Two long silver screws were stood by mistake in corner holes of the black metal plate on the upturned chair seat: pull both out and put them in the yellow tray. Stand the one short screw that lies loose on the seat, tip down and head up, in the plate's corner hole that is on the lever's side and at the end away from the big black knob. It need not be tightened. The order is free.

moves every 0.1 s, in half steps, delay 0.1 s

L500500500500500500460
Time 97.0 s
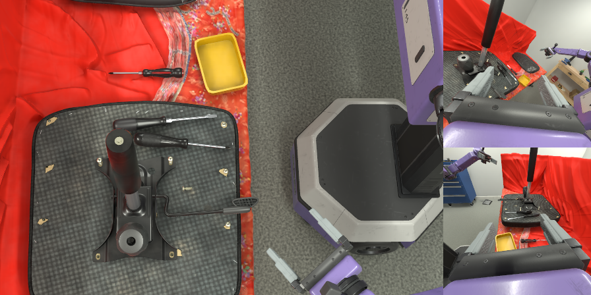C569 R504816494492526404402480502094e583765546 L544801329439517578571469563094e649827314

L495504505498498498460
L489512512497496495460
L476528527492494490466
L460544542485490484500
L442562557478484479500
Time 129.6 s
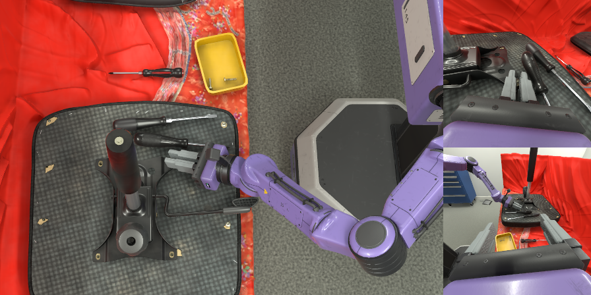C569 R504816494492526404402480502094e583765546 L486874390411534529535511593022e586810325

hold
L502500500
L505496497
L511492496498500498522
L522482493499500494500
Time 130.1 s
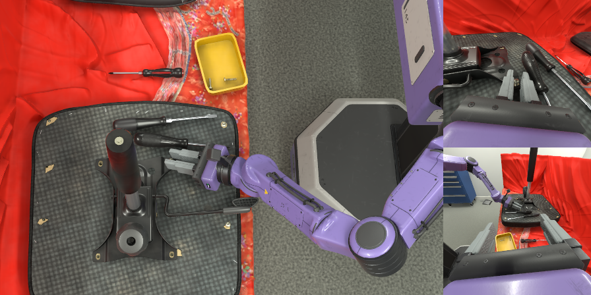C569 R504816494492526404402480502094e583765546 L487874390410534529534511593019e586810324

L533472489499498487500
L549458482499498477500
L558446480499498467500
L564442479500498461500
L562444481500498461500
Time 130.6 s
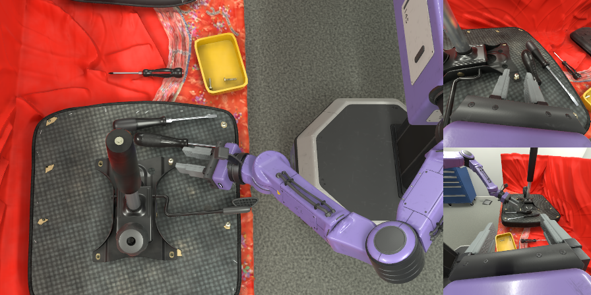C569 R504816494492526404402480502094e583765546 L496865386417548528535506594041e593797319

L550456484501498467500
L537468490499498475500
L520482494
L509492498500500492500
hold
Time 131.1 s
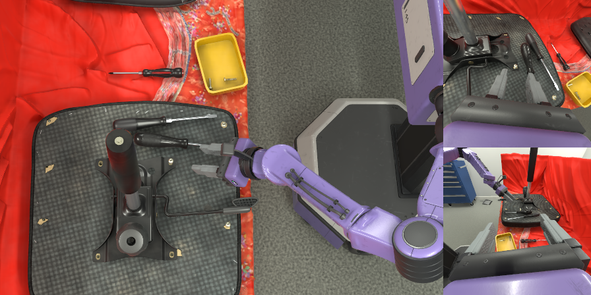C569 R504816494492526404402480502094e583765546 L504859384425561527534500594041e598786318

hold
hold
hold
hold
hold
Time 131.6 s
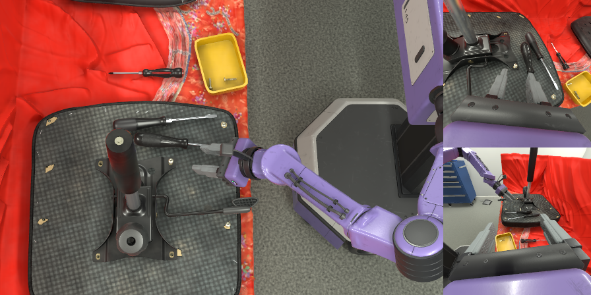C569 R504816494492526404402480502094e583765546 L504859384426562527534500594041e598785318

hold
hold
hold
hold
hold
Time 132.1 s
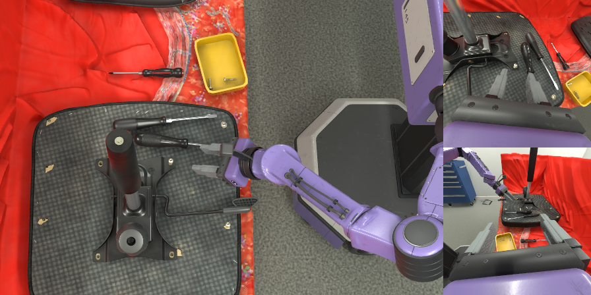C569 R504816494492526404402480502094e583765546 L504859384426562527534500594041e598785318

done
